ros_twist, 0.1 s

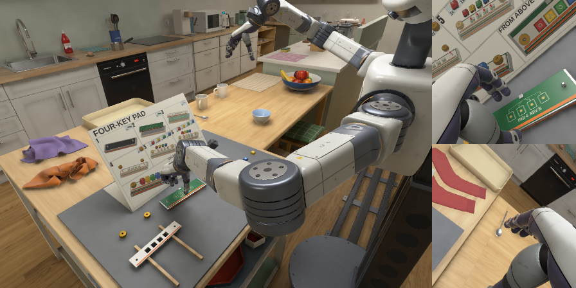R 616 -109 401, 0 0 -100, 100 0 0, 96, tips 15 -12 123, 21 106 124, 4 106 125, -13 107 122, -28 104 102. L 570 378 69, 0 0 -100, -98 19 0, 50, tips 15 -15 125, 24 -79 126, 6 -79 126, -10 -41 66, -21 -39 59. Base. Camera 99 828 633, 49 -70 -53, -83 -56 -3

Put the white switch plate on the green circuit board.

right_twist: {linear: {x: 0.000, y: 0.000, z: 0.000}, angular: {x: 0.00, y: 0.00, z: 0.00}}
right_gripper: {position: 0.096}
right_thumb: {thumb_x: 0.000, thumb_y: 0.000, thumb_z: 0.000}
right_index: {index_x: 0.000, index_y: 0.000, index_z: 0.000}
right_middle: {middle_x: 0.000, middle_y: 0.000, middle_z: 0.000}
right_ring: {ring_x: 0.000, ring_y: 0.000, ring_z: 0.000}
right_little: {little_x: 0.000, little_y: 0.000, little_z: 0.000}
left_twist: {linear: {x: -0.075, y: 0.207, z: 0.011}, angular: {x: 0.01, y: 0.00, z: 0.09}}
left_gripper: {position: 0.041}
left_thumb: {thumb_x: 0.002, thumb_y: -0.082, thumb_z: -0.012}
left_index: {index_x: -0.010, index_y: 0.045, index_z: -0.010}
left_middle: {middle_x: 0.000, middle_y: 0.039, middle_z: -0.010}
left_ring: {ring_x: 0.000, ring_y: 0.001, ring_z: -0.010}
left_little: {little_x: -0.001, little_y: -0.001, little_z: -0.010}
cmd_vel: {linear: {x: 0.000, y: 0.000}, angular: {z: 0.00}}
